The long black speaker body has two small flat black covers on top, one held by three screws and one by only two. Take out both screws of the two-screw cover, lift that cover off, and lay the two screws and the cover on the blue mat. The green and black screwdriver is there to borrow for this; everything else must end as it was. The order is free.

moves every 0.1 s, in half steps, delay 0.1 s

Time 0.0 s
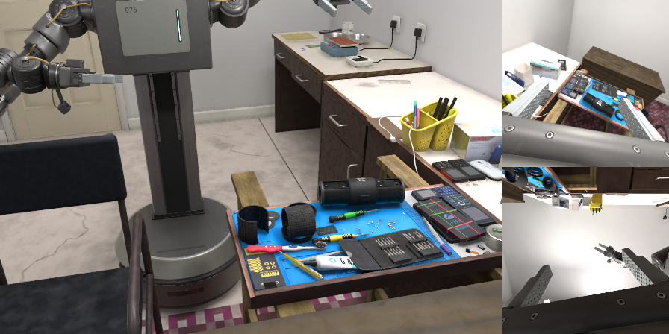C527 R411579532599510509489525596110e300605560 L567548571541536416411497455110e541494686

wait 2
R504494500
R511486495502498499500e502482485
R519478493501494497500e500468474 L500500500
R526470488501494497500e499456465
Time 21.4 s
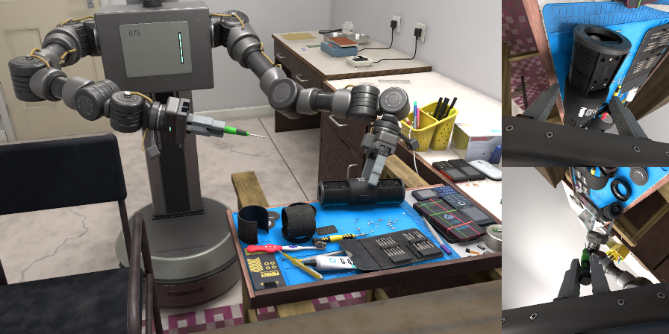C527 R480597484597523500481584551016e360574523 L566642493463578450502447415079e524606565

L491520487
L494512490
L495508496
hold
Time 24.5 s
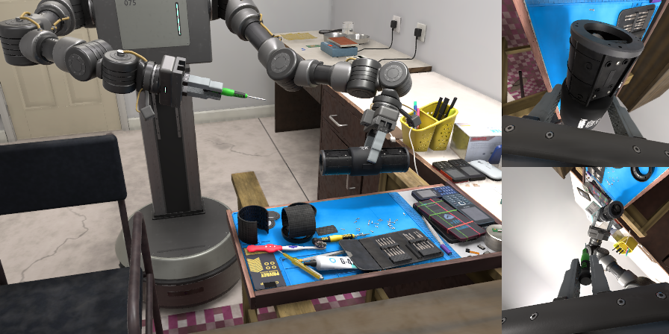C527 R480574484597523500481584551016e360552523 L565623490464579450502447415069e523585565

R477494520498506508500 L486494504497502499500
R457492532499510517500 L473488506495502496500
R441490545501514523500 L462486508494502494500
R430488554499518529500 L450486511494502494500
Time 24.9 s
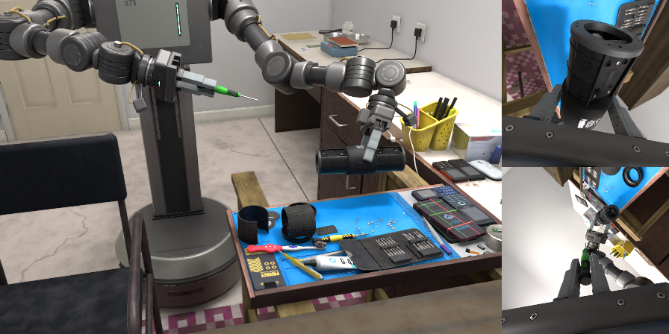C527 R475574488595530494477583551016e354549523 L561623491464578449501446416069e520587564

R425488560499518532500 L443486511493502493500
R422488564500518533500 L437486512493502493500
R421488565500518533500e454408520 L435486510493502493500
R421486562500518533500e467406523 L435484510493502493500
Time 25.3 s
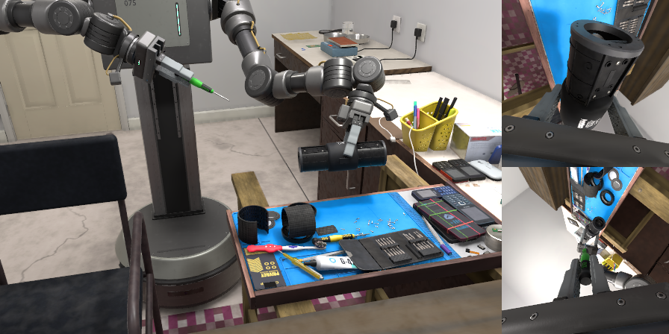C527 R460572500585549482467577554016e341535525 L550620493468578446497442419069e507596564

R421486562500520533500 L435484510493504493500
R419486563500520533500 L437484512493504493500
R419486563501520535500 L435484513493504493500
R418486562501520535500 L437484512493502493500
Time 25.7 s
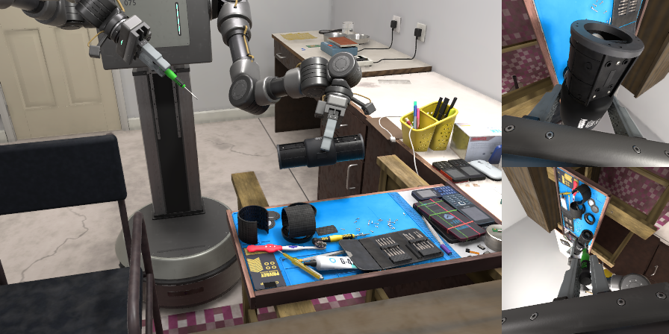C527 R444569512570566471459570559016e334518530 L537618495471577443492439421069e495603566

R419486563501520535500 L435484510493502493500
R424486563500518533500 L435486510493502493500
R431486556501518531500e520414546 L434486511492504491500
R446490542501514523500e519432540 L434484511492504491500
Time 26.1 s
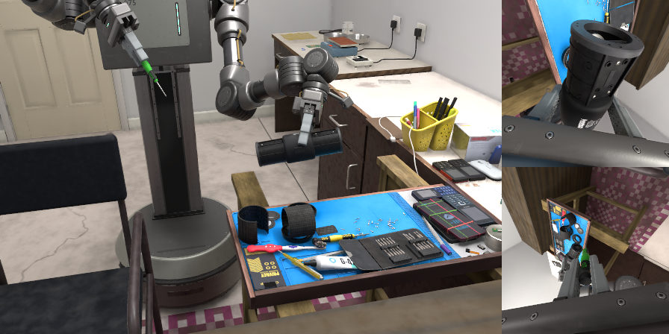C527 R429566524550578463452560564016e335500537 L525615496475576440487436425069e485609569

R462494529504516514500 L435484510491502494500e460526526
R482498516521542492500 L435484510491502494500
R494498506537574469500 L435486510493502493500
R500498500545594455500 L435484510493504493500
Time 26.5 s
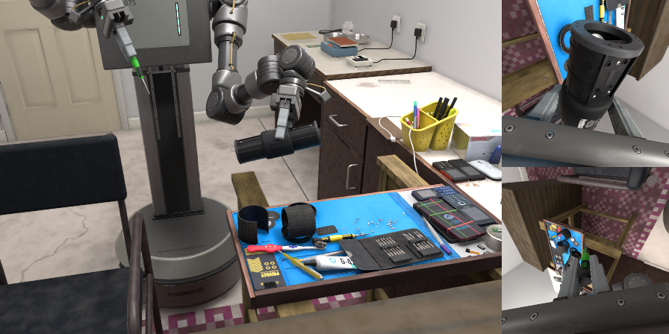C527 R422565529540583461466553578016e338491543 L512613499478574436482432429069e476614575

R500500500547602451500e500500500 L437484512493504493500e474524531
R499500503547602451500 L435484513492504491500e489528535
R499498503548600453500 L437484512492502491500e503530538
R501498502548600453500 L437484512491502494500e501526535
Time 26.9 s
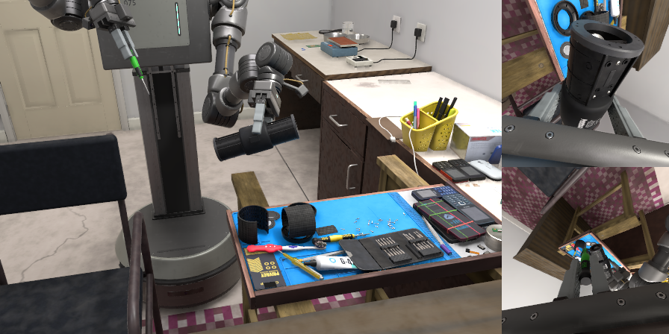C527 R422565529540583461539524589016e338491543 L499610501481572433477430432069e471619581

R500500500548602453500 L437484512491502494500e496522531
R500500500547602451500 L434486511493504493500
R500498500547600451500 L435484510493504493500
R499498503547600451500 L435484510493504493500
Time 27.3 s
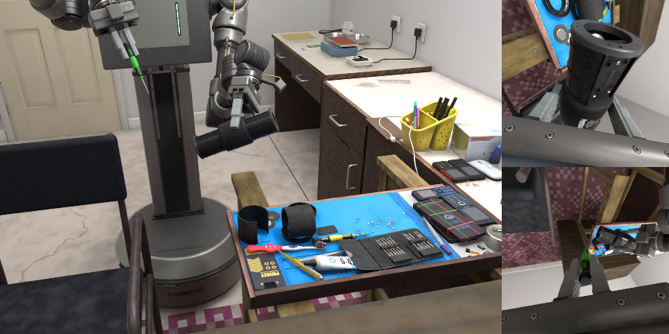C527 R422565529540583461587479544016e338491543 L486607502484569430472429436069e471624588

R498500501548602453500e501500502 L437484512493502493500
R500500500550602452500 L437484512493502493500
R501500502548600453500 L439482513493502493500
R501500502548600453500e500498500 L446480513492504495500
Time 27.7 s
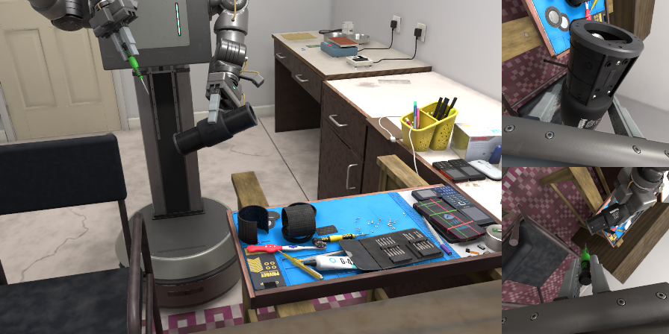C527 R422565529540583461580448470016e338491543 L474605504487567427467427440069e475628592

R498500501548600453500 L455478512494502494500e517500504
R500498500547600451500 L466476514e514496496
R500498500547602451500 L475474513e516494488
R501500502548602453500 L483476511498502501500e507494486
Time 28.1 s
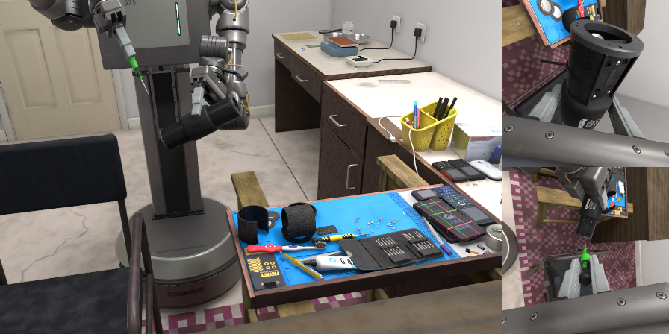C527 R422565529540583461521450416016e338491543 L466601507489565425464427442069e480628593

R499500503550602452500 L489478509e506492487
R498500501548600453500 L494482509e504494491
R500500500545594455500 L496486505e501494494
R503504498530562469500 Le500498496
